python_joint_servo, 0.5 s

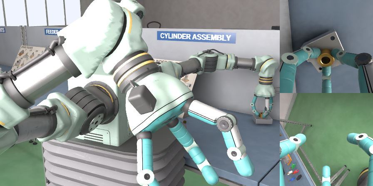R joints 151 82 -112 115 -130 109 5, 445 -479 308, 65 -11 -75, -74 13 -66, 86, tips 0 -51 147, 45 25 147, -45 25 147. L joints 111 74 -120 56 -112 102 -119, 412 687 44, 0 0 -100, 40 -92 0, 26, tips 0 19 146, 19 -10 146, -19 -11 146. Torso joints 247. Base. Camera 523 -811 504, -45 86 -24, 89 46 -2
right.servo_j([2.635, 1.439, -1.960, 2.008, -2.261, 1.905, 0.079])
right.gripper.move(0.086)
right.move_thumb(0.000, -0.051, 0.147)
right.move_index(0.045, 0.025, 0.147)
right.move_middle(-0.045, 0.025, 0.147)
left.servo_j([1.939, 1.299, -2.103, 0.975, -1.949, 1.783, -2.073])
left.gripper.move(0.026)
left.move_thumb(0.000, 0.019, 0.146)
left.move_index(0.019, -0.010, 0.146)
left.move_middle(-0.019, -0.011, 0.146)
torso.move(0.247)
base.move(0.000, 0.000, 0.000)

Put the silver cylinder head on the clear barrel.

right.servo_j([2.636, 1.441, -1.960, 2.008, -2.262, 1.906, 0.077])
left.servo_j([2.016, 1.302, -2.115, 0.989, -2.008, 1.864, -2.099])
left.gripper.move(0.010)
left.move_thumb(0.000, -0.005, 0.132)
left.move_index(-0.012, 0.005, 0.125)
left.move_middle(0.012, 0.007, 0.124)
